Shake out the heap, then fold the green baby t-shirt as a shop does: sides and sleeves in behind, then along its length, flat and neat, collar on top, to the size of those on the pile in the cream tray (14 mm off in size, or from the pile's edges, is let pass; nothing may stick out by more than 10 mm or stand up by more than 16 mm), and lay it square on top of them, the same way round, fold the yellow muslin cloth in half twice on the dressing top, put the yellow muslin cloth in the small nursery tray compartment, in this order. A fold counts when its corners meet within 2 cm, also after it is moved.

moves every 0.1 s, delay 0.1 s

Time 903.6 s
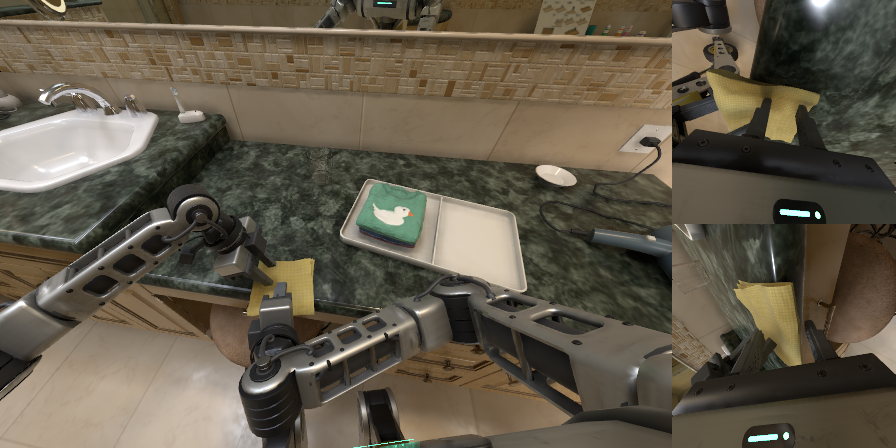C548 R473614299484561578503579439056e549586283 L465613313534594501497500600035e398574260 E494548

R500498500
R500497499501500500493
R500497498
R500497498500500500495
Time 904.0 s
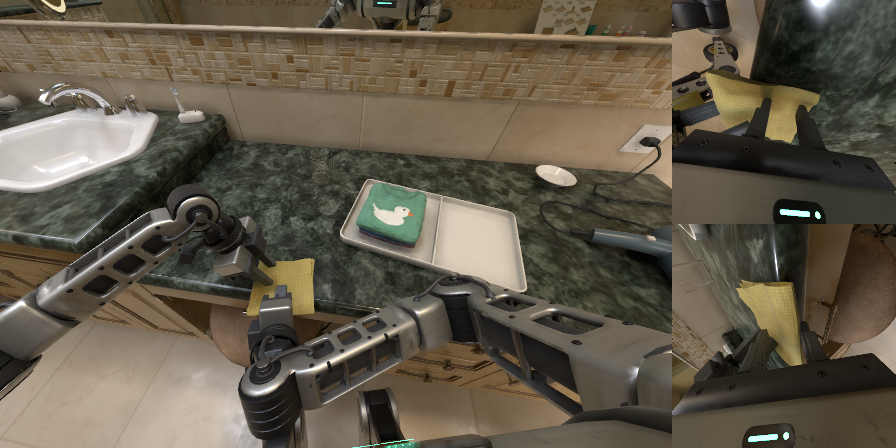C548 R473613299484560579503580440041e549586283 L465613313534594501497500600035e398574260 E494548

R500497498
hold
R500499499
hold
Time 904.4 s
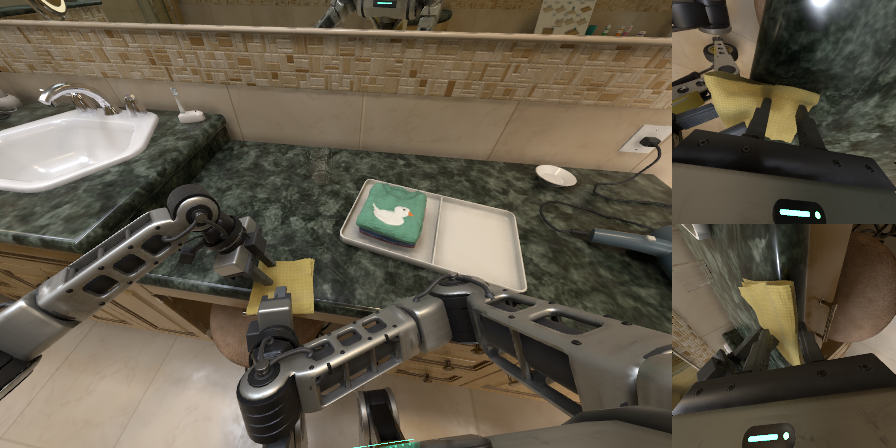C548 R473612298484560578503580440036e548586283 L465613313534594501497500600035e398574260 E494548

R500500500
hold
R500500500501500500497
R500501500 L500499500
R500501499500500500495 L499496500
R500501499 L499493500
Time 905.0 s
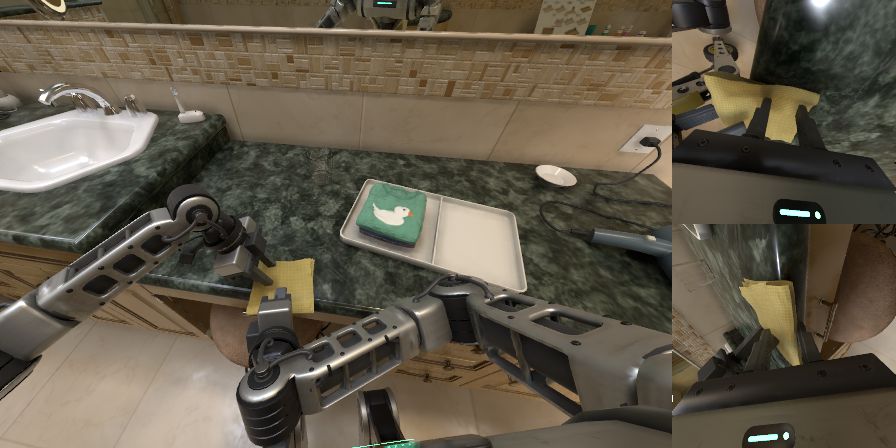C548 R473612298484559579503580441029e548586283 L465613313534594501497500600035e398574260 E494548

R500501499500500500496 L499492501
R500501498 L498491501
R500501498500500500495 L497490501500500500503
R500501498 L494489501500500500503
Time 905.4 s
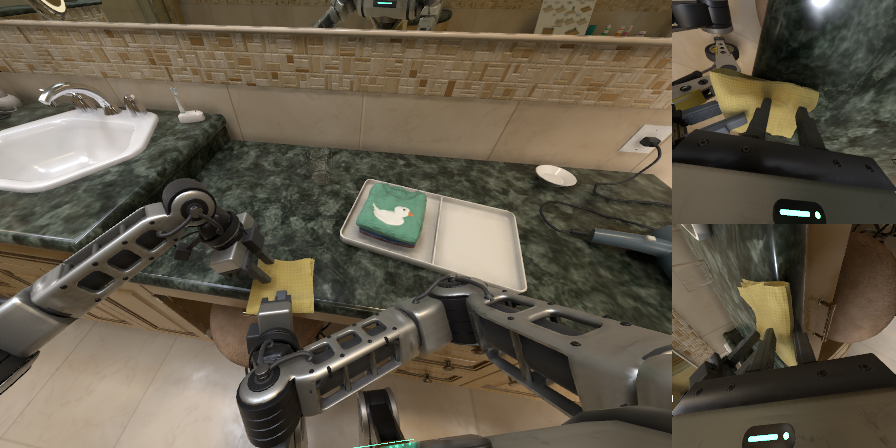C548 R473613298484559579503580440020e548586283 L464609313534594501497500600036e397573261 E494548

R500502498500500500495 L490489501500500500503
R500502498 L486488501
R500502498500499500495 L483487501500500500504
L481488501
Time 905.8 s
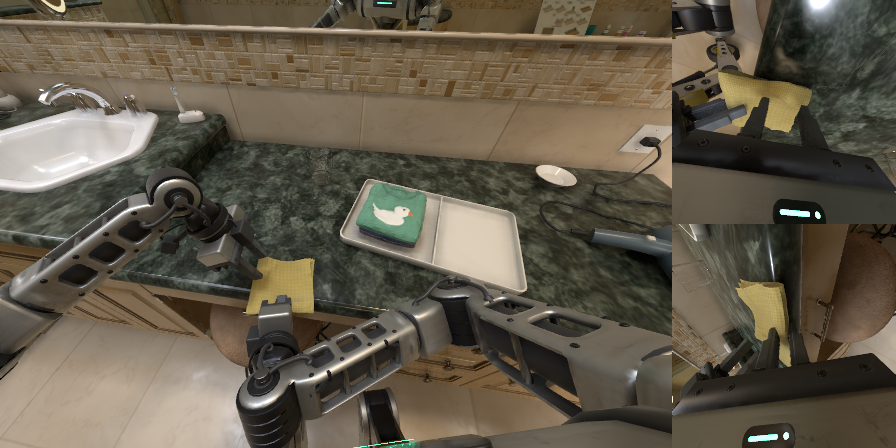C548 R473613297484559579503580440009e548586282 L459604314534594501497500600045e394570260 E494548

R500501499500500500497 L482490501
R500501499 L484492501
R501504498 L485494501500500500504
R501504498 L486495500
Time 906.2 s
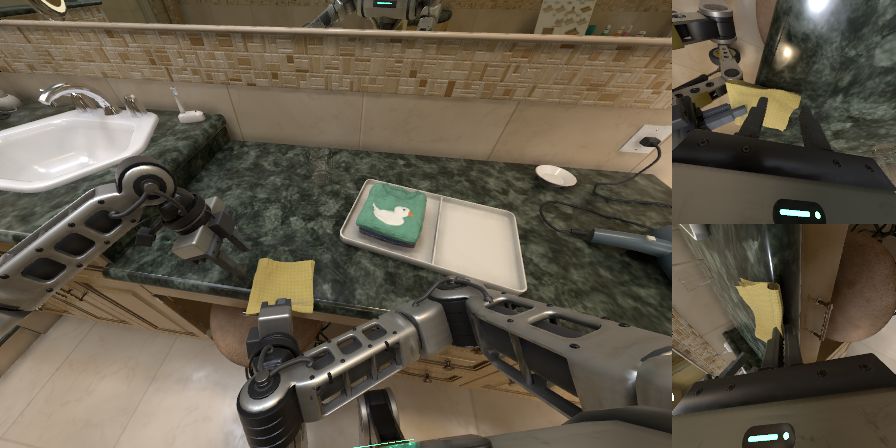C548 R473613297483559579503581441004e548587282 L452600314534594501497500600049e390567258 E494548

R500504498 L487495500
R500504498 L489496501
L491497501
L494498501
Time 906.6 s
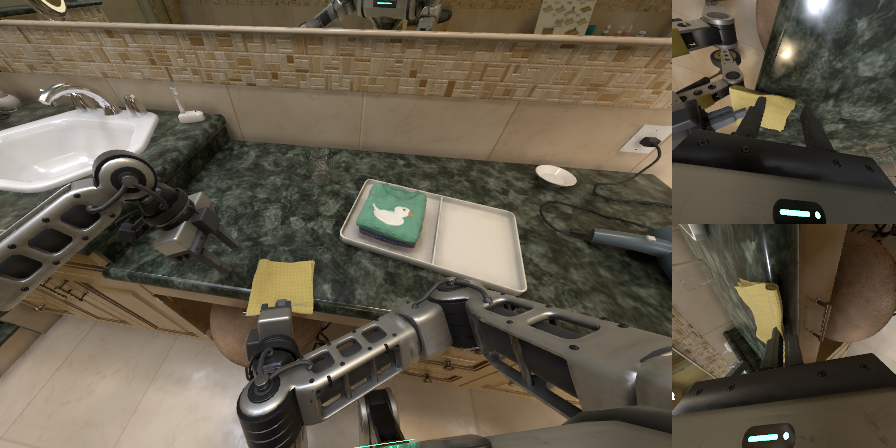C548 R473614296483558580503581441005e548587282 L446598314534594501497500600049e388565256 E494548

R501503499498500500490 L496498501
L497498501
L498499500
L499500500
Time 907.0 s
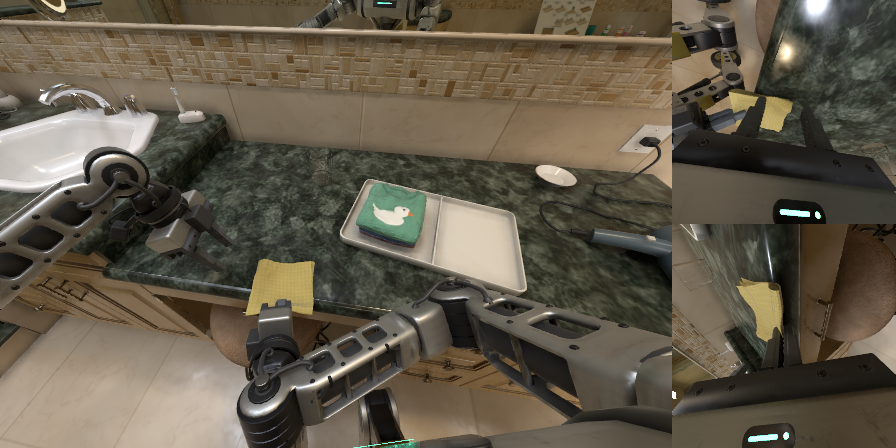C548 R473613296483558580503581442003e548587282 L445597314534594501497500600049e387564256 E494548

L499500500
hold
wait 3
R501503499 L500498500
R501500499 L499497500501500500500
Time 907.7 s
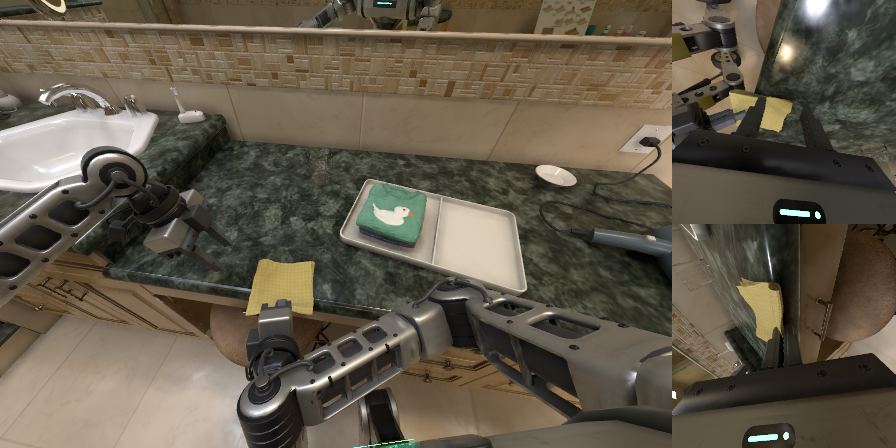C548 R473613296483558580503581442003e548587282 L444597314534594501497500600049e387564256 E494548

R500497499 L498495499502500500500
R500493500 L497495498502500499500
R500490501 L497494498
R500488501 L497494499502500500500
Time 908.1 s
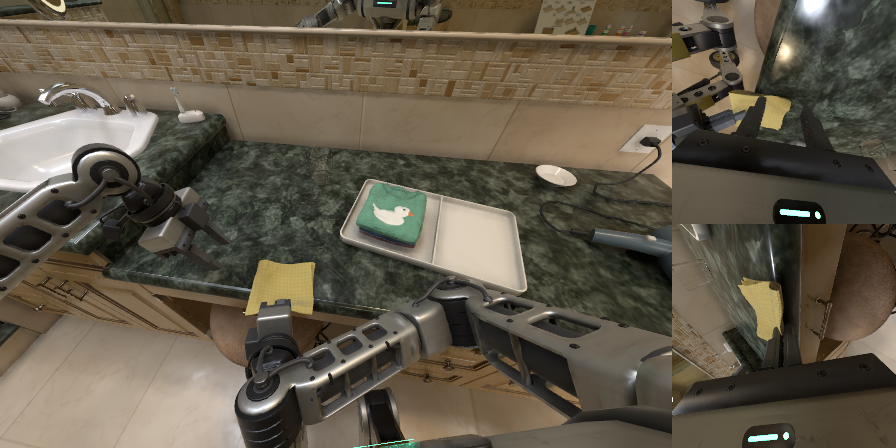C548 R473611296483560579503580440003e548586283 L443595314535594503497498600049e386563254 E494548

R500488501 L497494499502499500500
R500487501 L497494498502499499500
R500487501 L497493498502500499500
R500488501 L497493499502500500500
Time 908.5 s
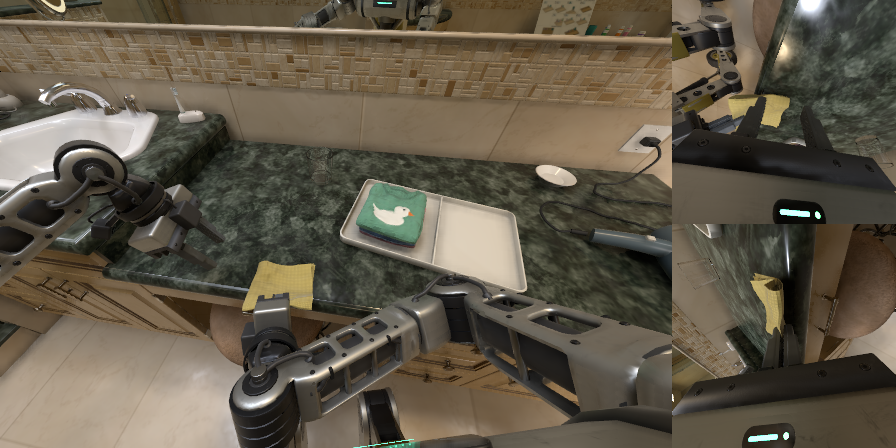C548 R473606296483560578503580440003e547585284 L442592313535593506496495600049e384561252 E494548

R500488502 L497493499502500500500
R500487503e497494506 L498492498503499499500
R500486504 L498492497503499499500
R500486505499500500500 L497492497502500500500
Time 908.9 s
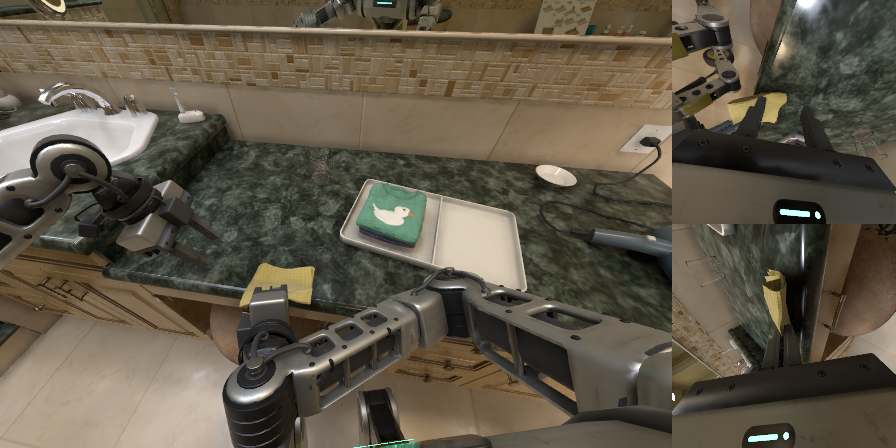C548 R473600297483560579503580440003e546583286 L441589312536593510495491599049e382560250 E494548

R500486506498500500500 L497492498502500500500
R500486507498500500500 L497492498503500499500
R500485507498500500500e499499501 L497492497503499499500
R500485508e499507492 L497491498503499499500
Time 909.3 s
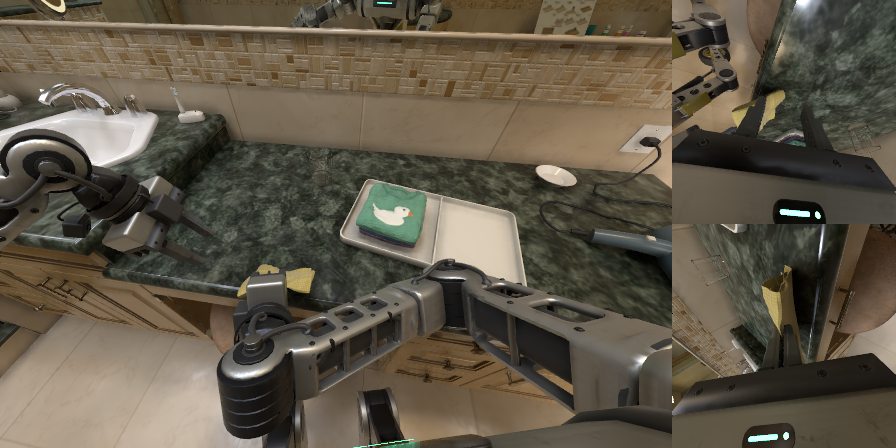C548 R474594300483562577503578438003e545582287 L440585311537592514495487599049e380558247 E494548

R501486507499500500500e498513485 L497492498
R501487507499500500500e496514483 L497493497502500500500
R501487507499500500500e494513483 L497492498503500500500
R501486507e492511483 L497492498503499499500
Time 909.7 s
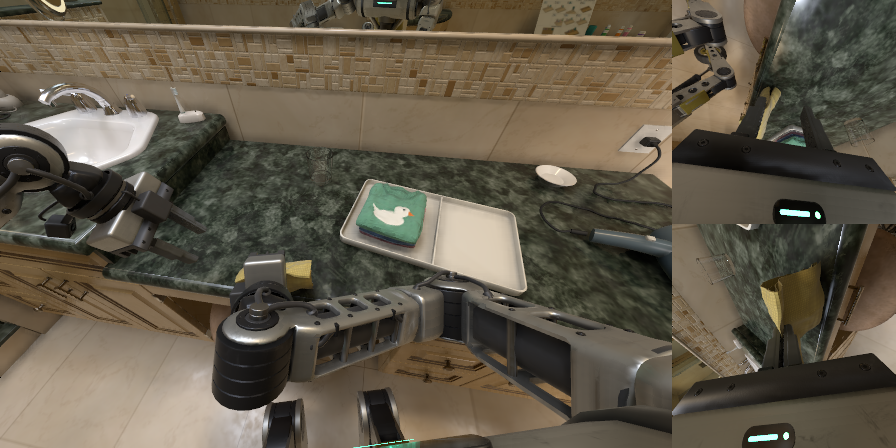C548 R474588303483564575503577436003e543587280 L439582310537591518494483598049e379556245 E494548

R501486507499500500500e491509483 L497493497503499499500
R501486507e489507484 L497494497
R501486506e488506486 L497493497502500500500
R501487507499501500500e488505487 L497493497503500499500
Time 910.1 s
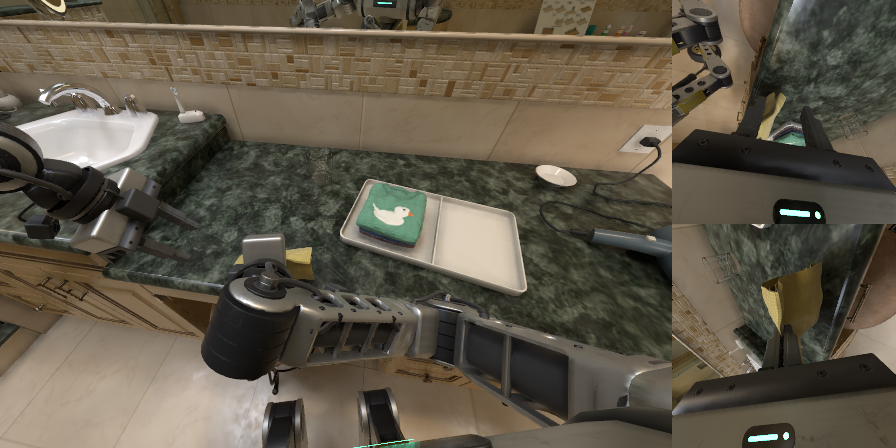C548 R474582306483565574504576435003e539591274 L437579309538590521493480598049e377553242 E494548

R501487507e487503488 L497494497503500499500
R500489506e488502490 L497495498502500500500
R501491505500500500500e491501492 L498495499502499500500
R501492504e492500494 L498496499
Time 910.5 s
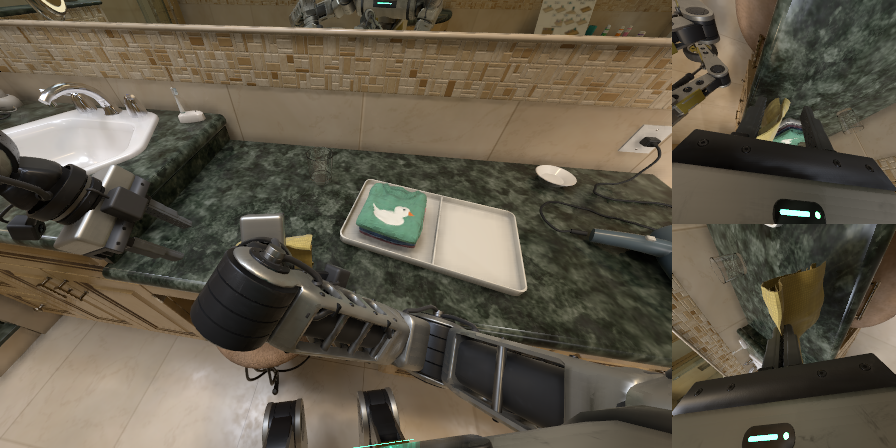C548 R474577309484566574503575434003e534592269 L436576308538589525493476597049e375551239 E494548

hold
R500499500499500500500
L500500500
hold
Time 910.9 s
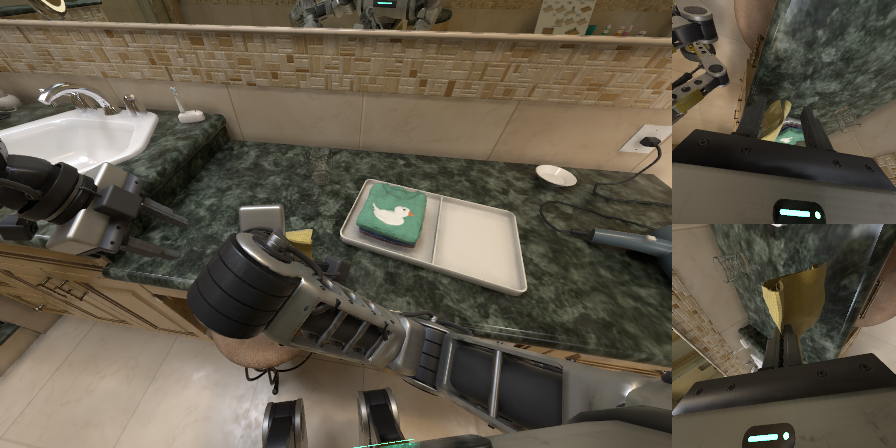C548 R475575309484566573503574433003e533592269 L436575308538589526492475597049e375550238 E494548

hold
hold
hold
hold
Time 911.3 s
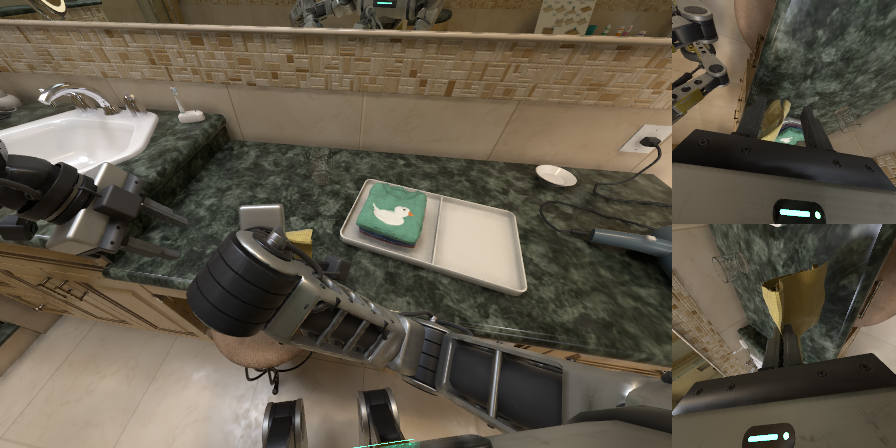C548 R475575309484566573503574433003e533592269 L436575308538589526492475597049e375550238 E494548

hold
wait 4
B500500498
B500500490
B500500478
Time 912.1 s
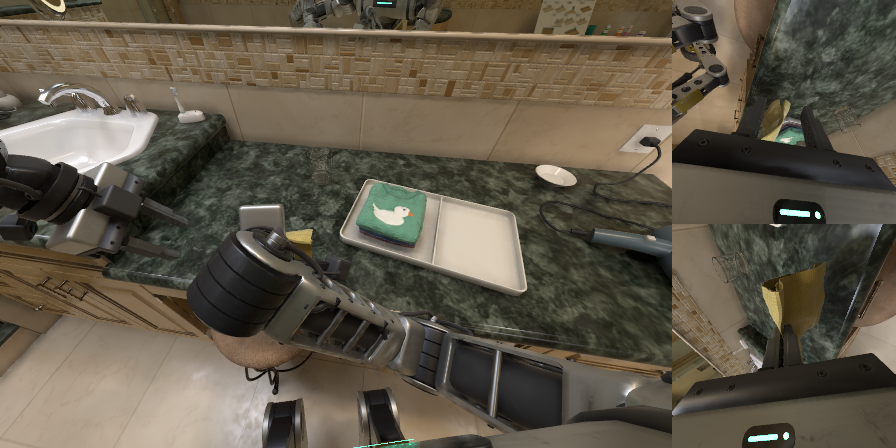C548 R475575309484566573503574433003e533592269 L436575308538589526492475597049e375550239 E494548

B500500465
R501500501 L501500500 B500500453
B500500443
L501500501500501500500 B500500435
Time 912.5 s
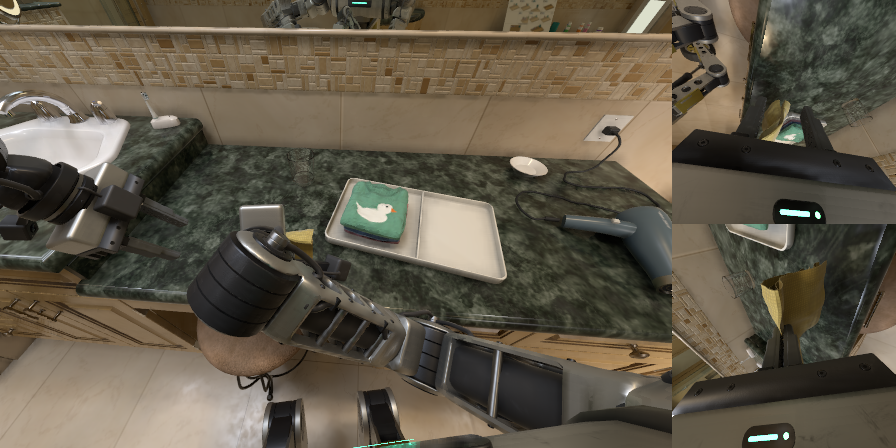C548 R475575309484566573503574433003e534592268 L436575308538589526492475597049e376550241 E494548

B500500428
B500500424
B500500423
B500500425
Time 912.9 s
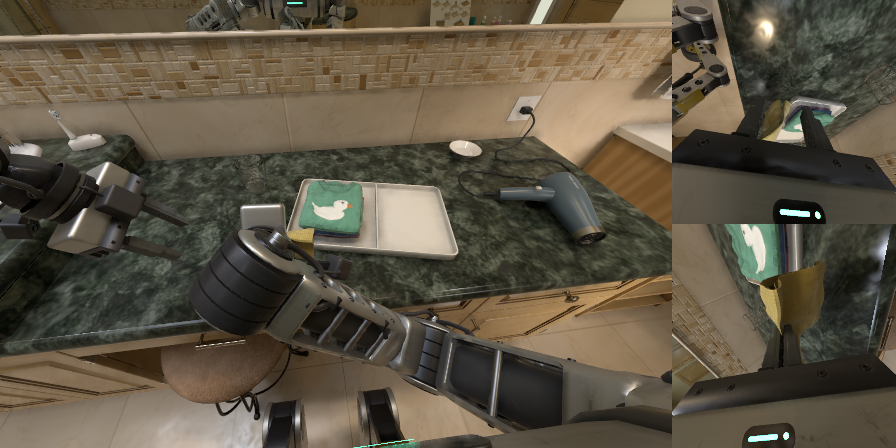C548 R475575309484566573503574433003e535592268 L436575308538589525493476597049e376551242 E494548

B500500428
B500500434
B500500442
B500500452
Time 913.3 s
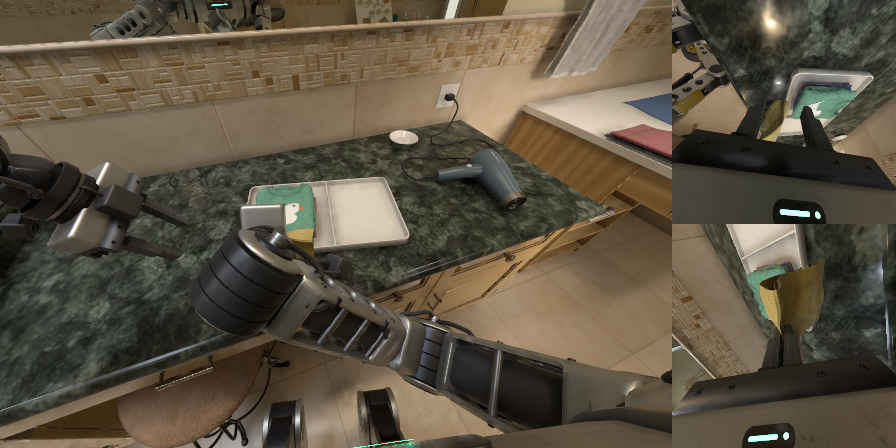C548 R475575309484566573503574433003e534592268 L436575308538589525493476597049e376551241 E494548

B500500463
L499500499 B500500476
B500500489
R499500499 L499500499
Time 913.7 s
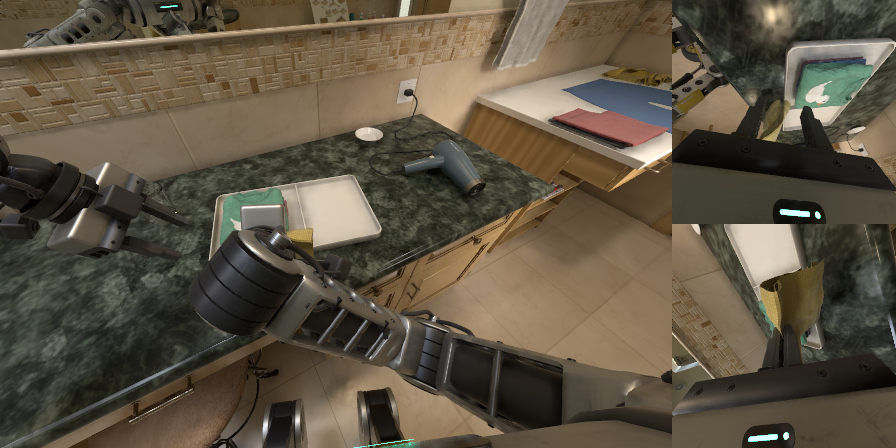C548 R475575309484566573503574433003e533592269 L436575308538589525493476597049e375550239 E494548

hold
hold
hold
hold
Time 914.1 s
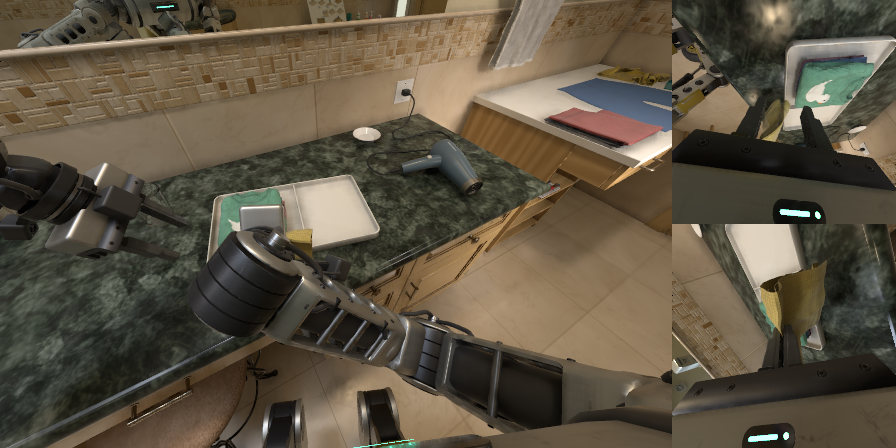C548 R475575309484566573503574433003e533592269 L436575308538589525493475597049e375550238 E494548

hold
hold
hold
hold
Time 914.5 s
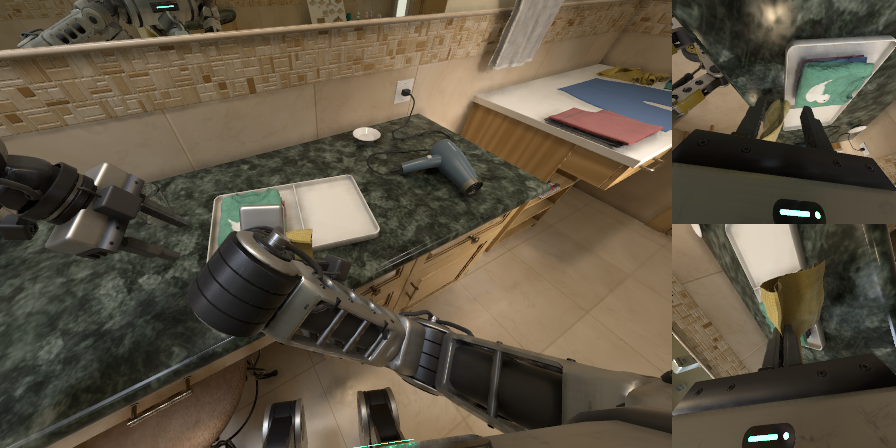C548 R475575309484566573503574433003e533592269 L436575308538589525493475597049e375550238 E494548

hold
R505500502500498500500
R511500503500495500500
R515500504500493500500
R517500504500493500500
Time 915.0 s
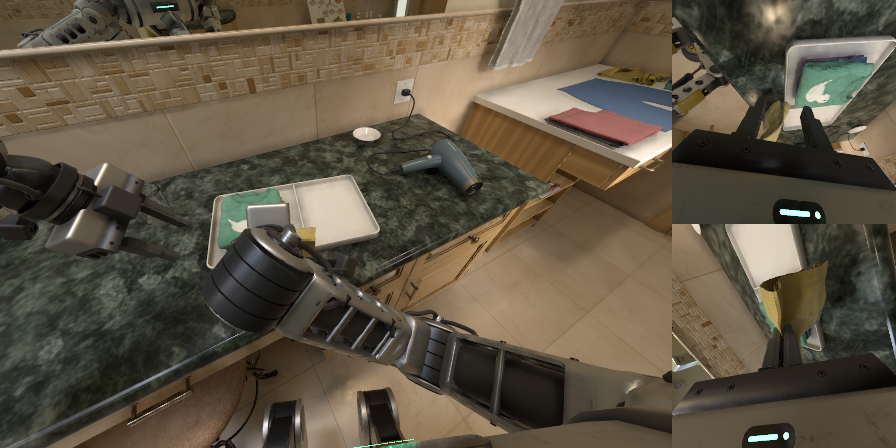C548 R478575310480566572507574434003e538593269 L436575308538589525493475597049e375550238 E494548

R519500505500492500500
R520500506501491500500
R521500506501492501500
R522500507501493501500
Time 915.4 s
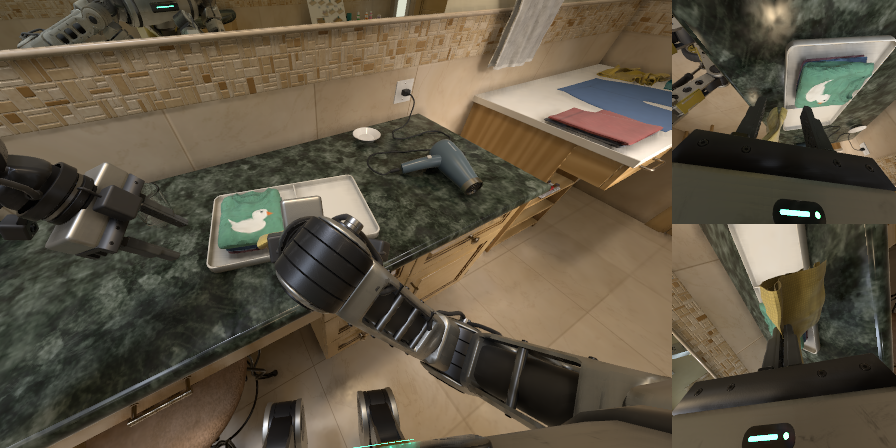C548 R486575312471566570515575436003e549595269 L436575308538589525493475597049e375550238 E494548

R521500507502495500500
R520500509502497500500
R519500511502498501500
R518500515503499501500
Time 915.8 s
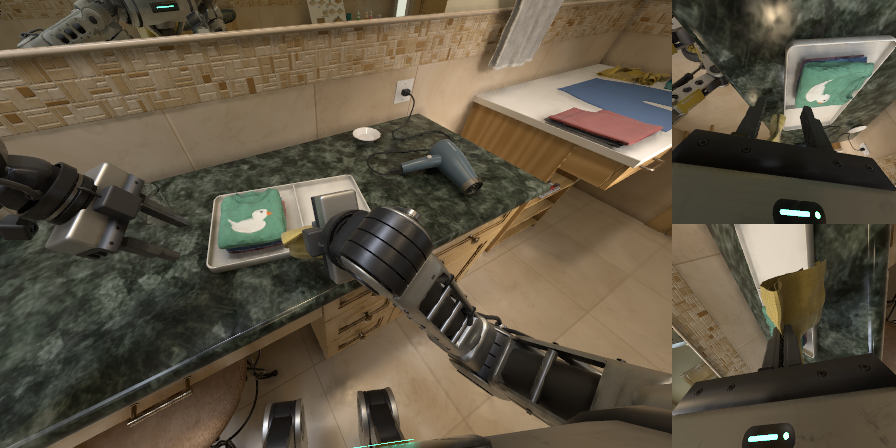C548 R495575316466564569518577438003e560595268 L436575308538589525493475597049e375550238 E494548

R516500519503500501500
R515500523503501501500
R514500526504501501500
R512500527504500501500
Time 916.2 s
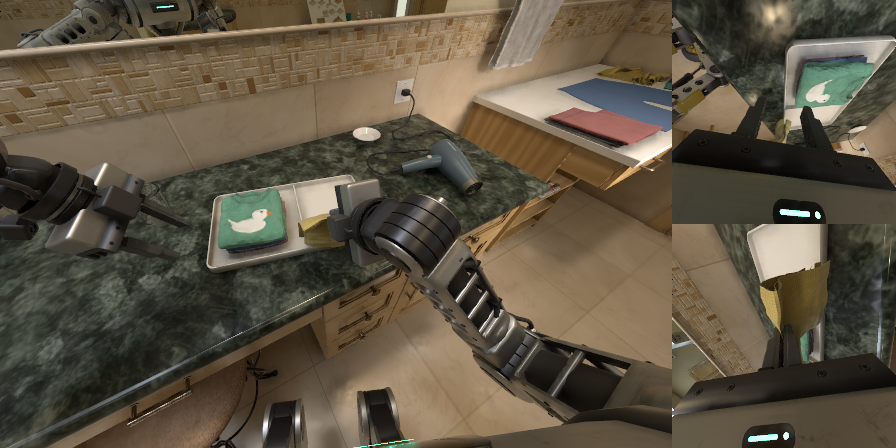C548 R502575324465560572517580442003e569594268 L436575308538589525493475597049e375550238 E494548

R508500525504500501500
R505500524504500501500
R502501523504500501500e503499501
R499501523504500501500
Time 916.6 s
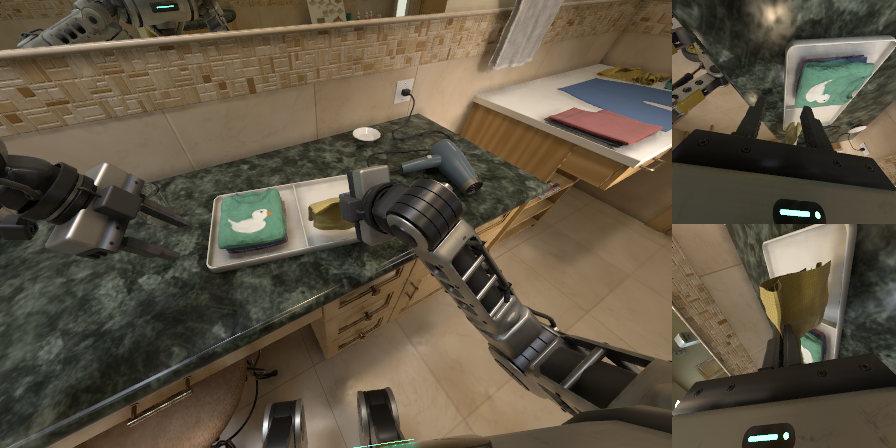C548 R505575335464555575516583447003e572593269 L436575308538589525493475597049e375550238 E494548

R497502523504500501500
R496502524505500501500
R496504526505500501500
R495504527505500502500
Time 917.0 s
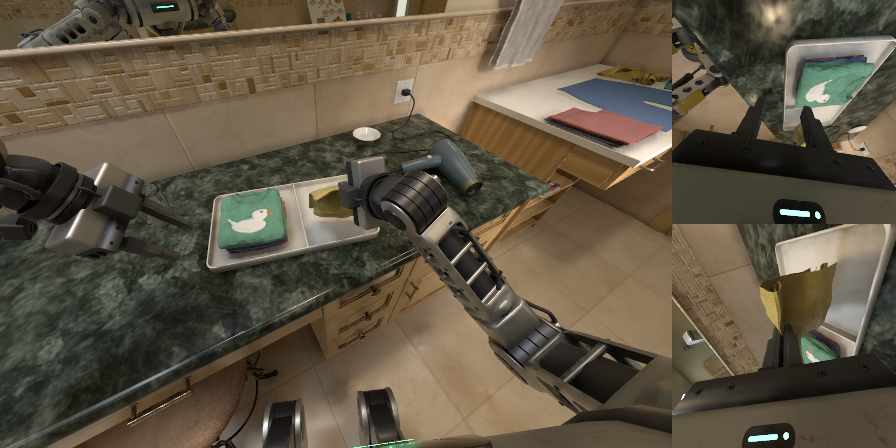C548 R504576346463550579515586452003e572592271 L436575308538589525493475597049e375550238 E494548

R493504527505500502500
R493504527505500501500
R493505527505500501500
R493505528505500501500
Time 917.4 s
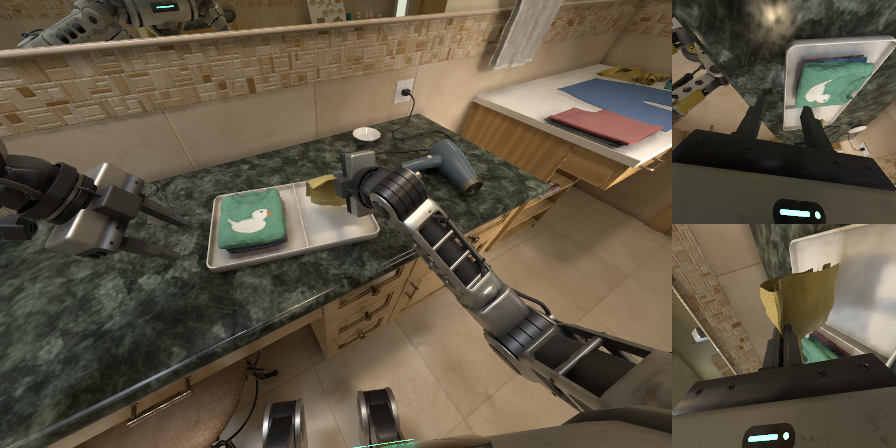C548 R501578358462544582514590458003e570591274 L436575308538589525493475597049e375550238 E494548

R492505527505500502500
R492505525505500502500
R493505524504500501500
R493505522504500501500
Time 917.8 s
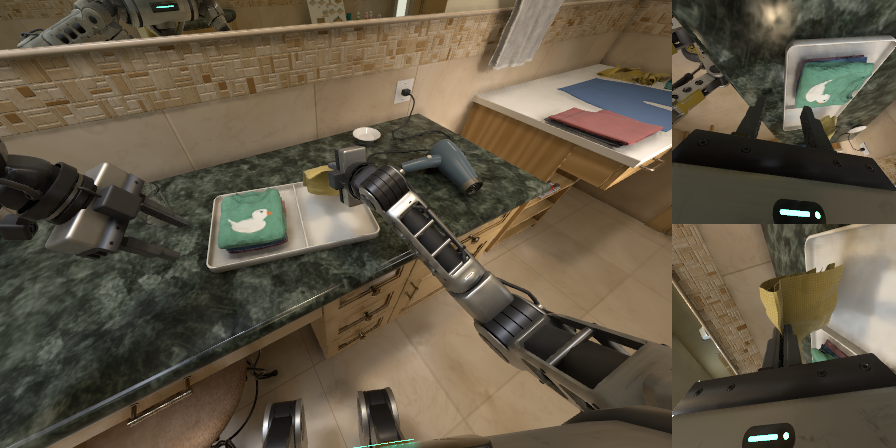C548 R498580369461537585512593465003e566589278 L436575308538589525493475597049e375550238 E494548

R494504520504500501500e489498505
R495504518503500501500e489498504
R495502516503500501500
R497502513
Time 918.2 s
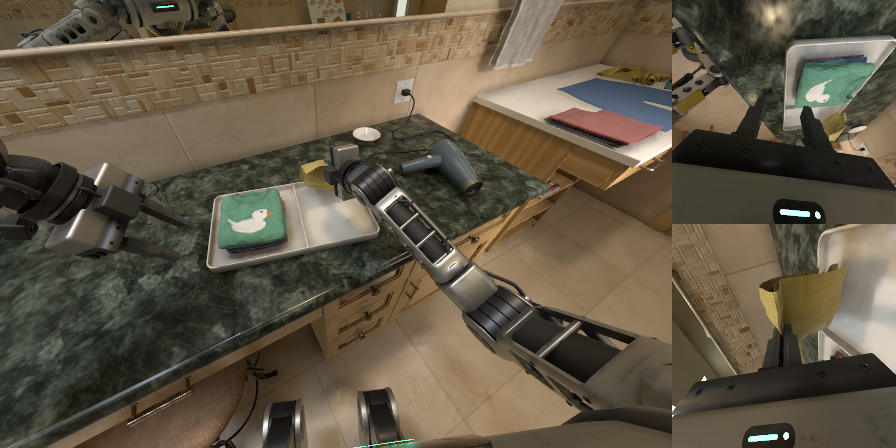C548 R495582378461532586510595469003e562588280 L436575308538589525493475597049e375550238 E494548

R498502507
hold
R500500500501500500500
hold
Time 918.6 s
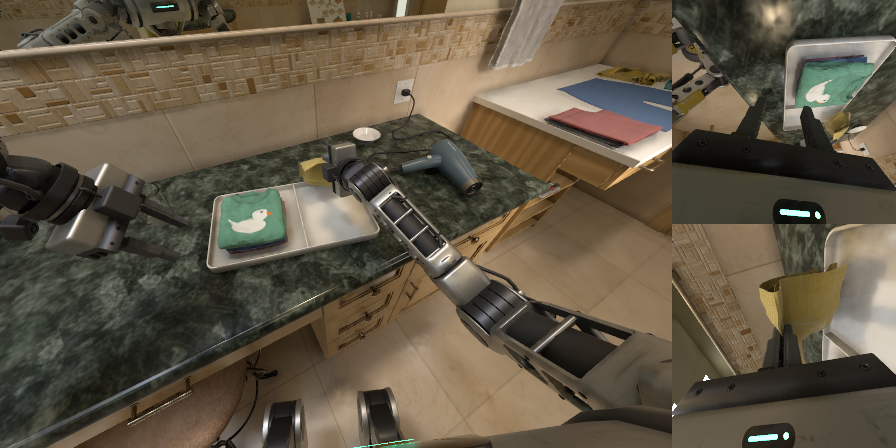C548 R494583380461531587510595470003e561588281 L436575308538589525493475597049e375550238 E494548

hold
hold
hold
hold
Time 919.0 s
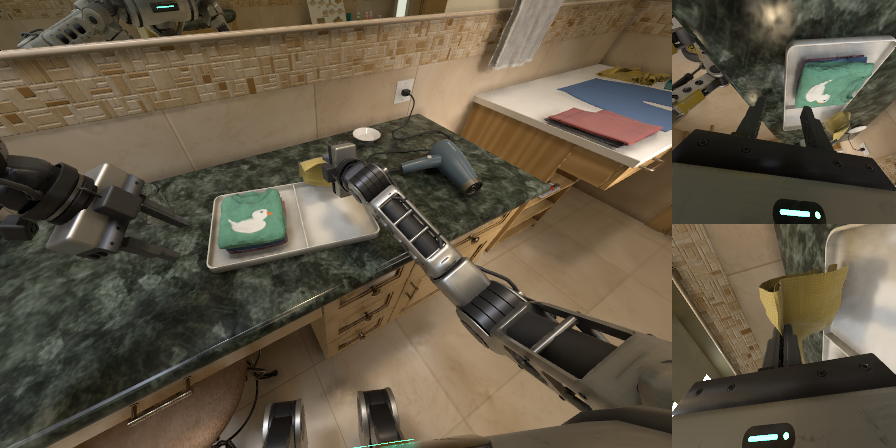C548 R494583380461531587510595471003e561588281 L436575308538589525493475597049e375550238 E494548

hold
hold
hold
hold
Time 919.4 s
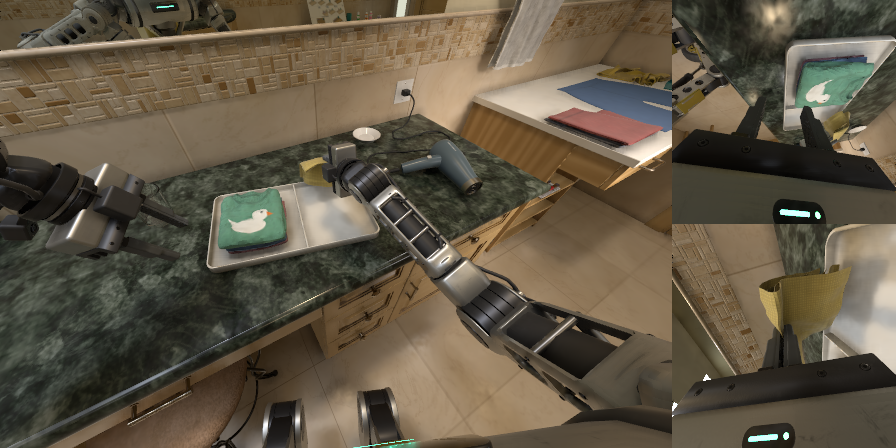C548 R494583380461531587510595471003e561588281 L436575308538589525493475597049e375550238 E494548

hold
hold
hold
hold
R500503500
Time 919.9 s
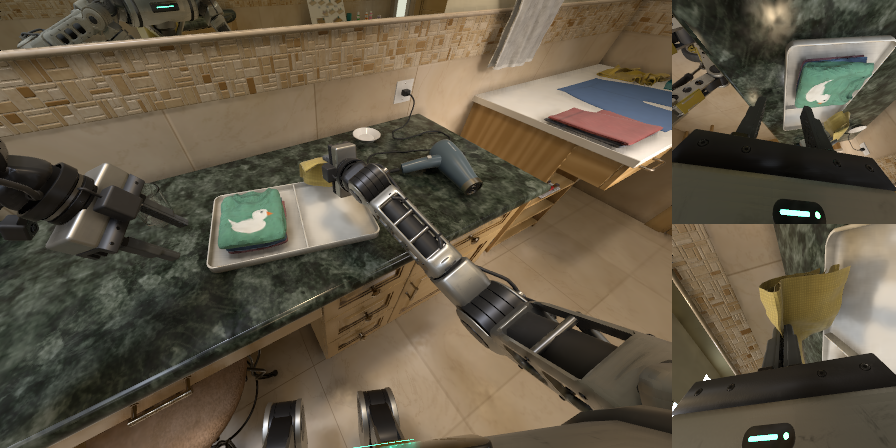C548 R494583380461531587510595471003e561588281 L436575308538589525493475597049e375550238 E494548

R500507500
R500509500
R500510499
R500509496499500500500
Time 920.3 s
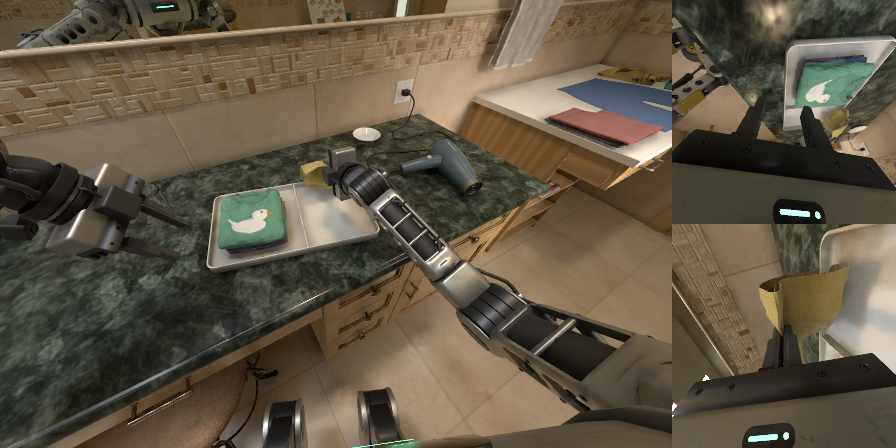C548 R494586380461531587510595471003e561589280 L436575308538589525493475597049e375550238 E494548

R502509492
R503508488498500500500
R504508486497500500500
R504508485497500499500
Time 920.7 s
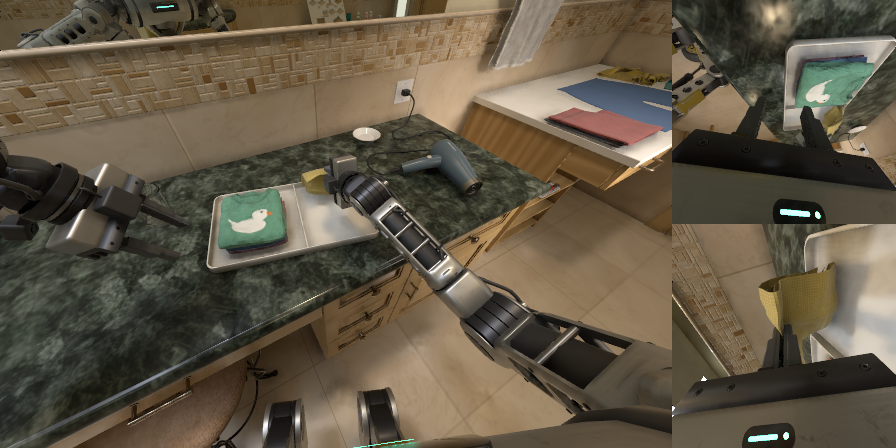C548 R495590376461533586510594468003e563591276 L436575308538589525493475597049e375550238 E494548

R504509485497500499500
R504509486497500499500
R504509486496500499500
R503507488497500499500
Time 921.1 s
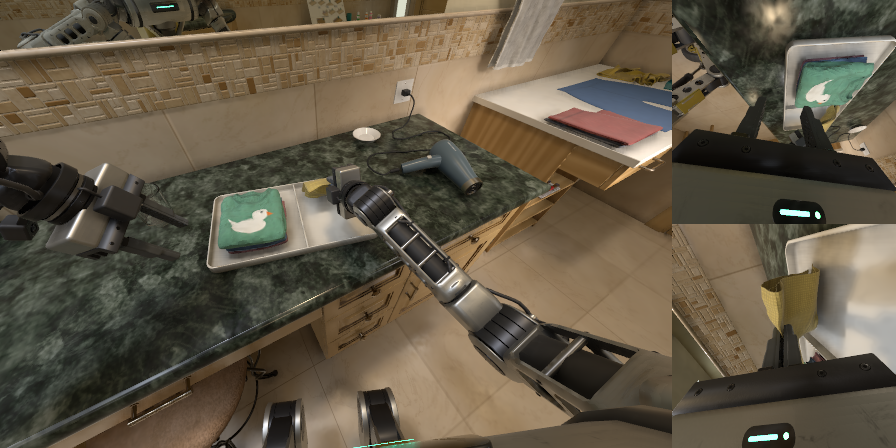C548 R497594369462538584512592463003e566593272 L436575308538589525493475597049e375550238 E494548

R502506490498500499500
R501503495499500500500
hold
R500500500
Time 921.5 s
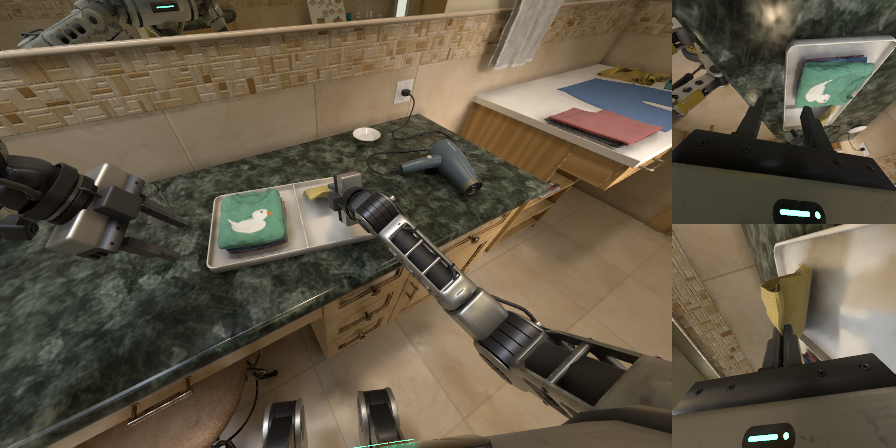C548 R498595367462540583512591462003e567593271 L436575308538589525493475597049e375550238 E494548

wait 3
R501502498498500500500
R502505495497500499500
R502507493496500499500
R502508492496500499500
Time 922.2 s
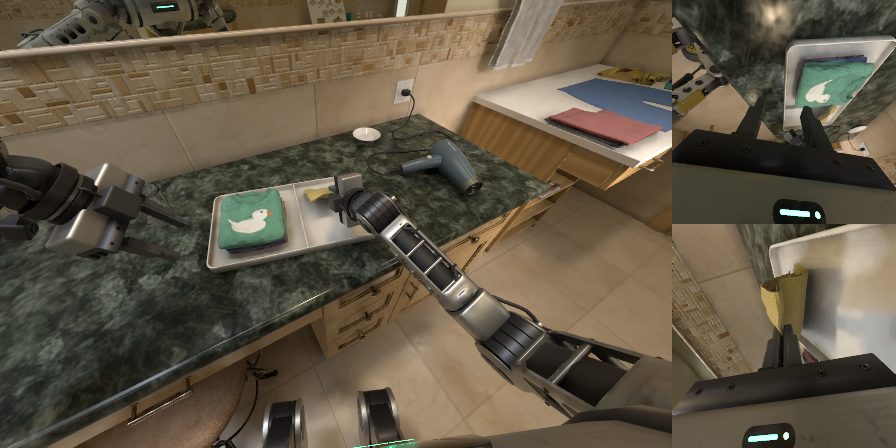C548 R498597365462544582513590458003e568594270 L436575308538589525493475597049e375550238 E494548

R503509491495500499500
R503509491495500498500
R503508492495500498500
R503508492495500499500
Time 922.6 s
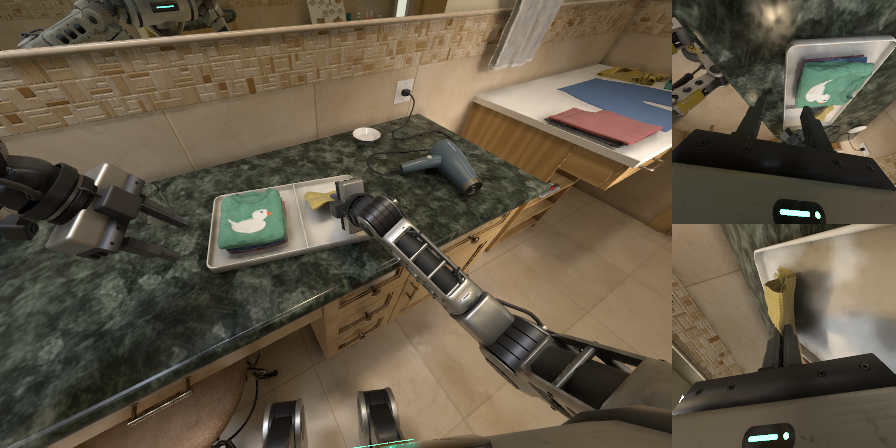C548 R500601361463550578515586452003e569594269 L436575308538589525493475597049e375550238 E494548

R503508493495500499500
R502508494496500499500
R501508494496500499500
R502508494496500499500
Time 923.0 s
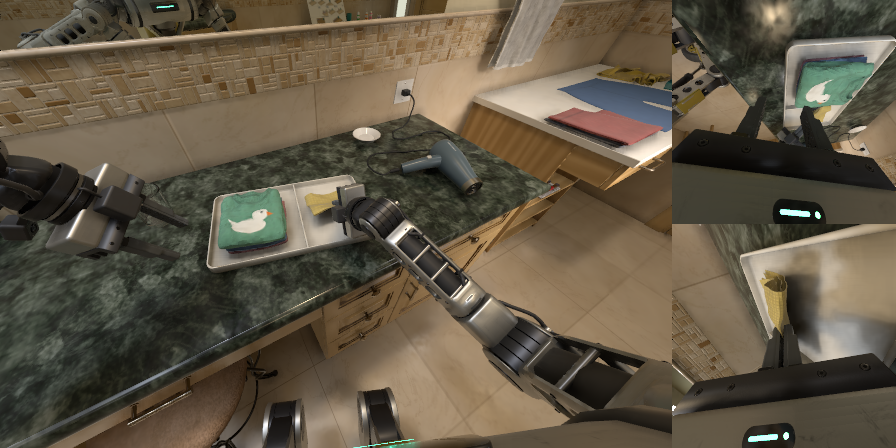C548 R501604358464556575517583446003e570594269 L436575308538589525493475597049e375550238 E494548

R502507495496500499500
R502507495497500499500
R501507495497500499500
R501506495497500499500
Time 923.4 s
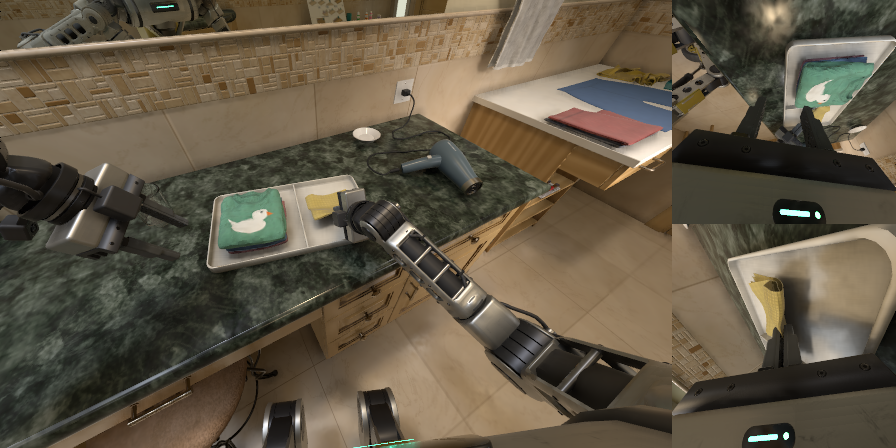C548 R501607356465560572518580442003e570594268 L436575308538589525493475597049e375550238 E494548

R501505496497500500500
R501504497498500500500
R501503499
hold
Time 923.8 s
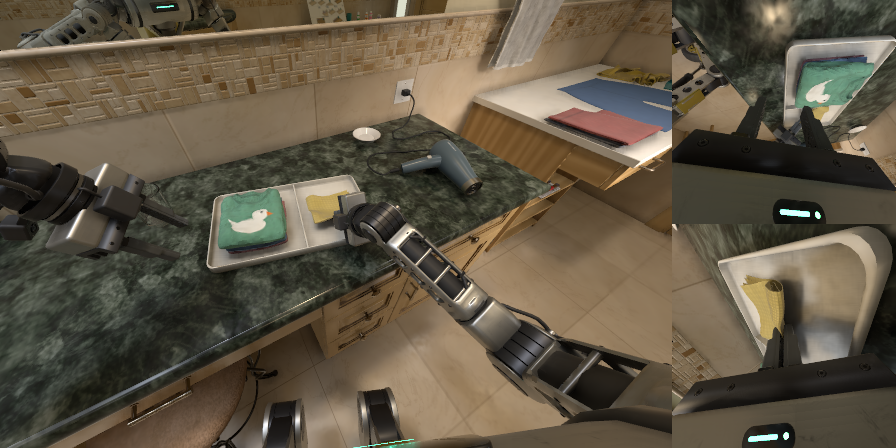C548 R502609355465562570518578440003e571594268 L436575308538589525493475597049e375550238 E494548

R500500500
hold
R500499500500500500510
R500499501500500500504
R500499502499500500497
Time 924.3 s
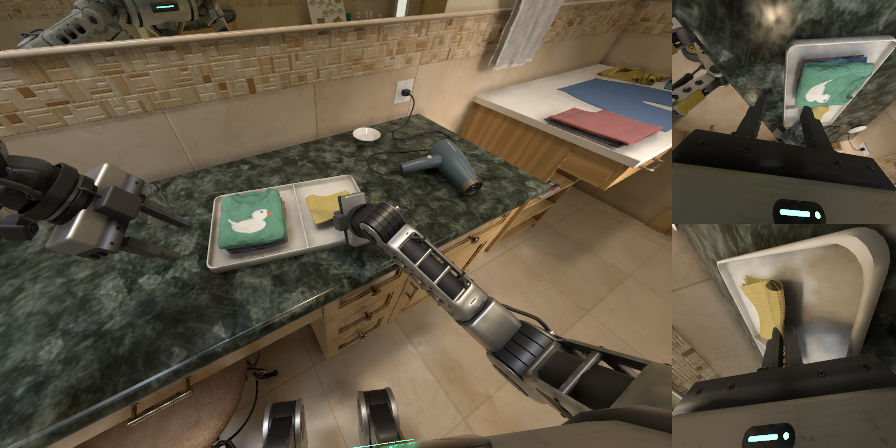C548 R502609355465562570518578440010e571594268 L436575308538589525493475597049e375550238 E494548

R499498502
R499498502499500500507
R499498502
R499498502499500499507
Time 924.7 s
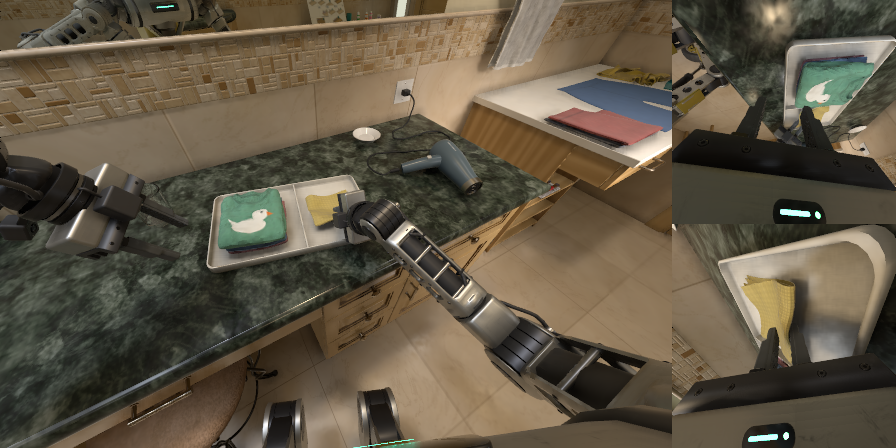C548 R502608356465563569518577439017e570594269 L436575308538589525493475597049e375550238 E494548

R499497502498500499500
R499498502498500499508
R500498502497500499500
R500499501496500499505
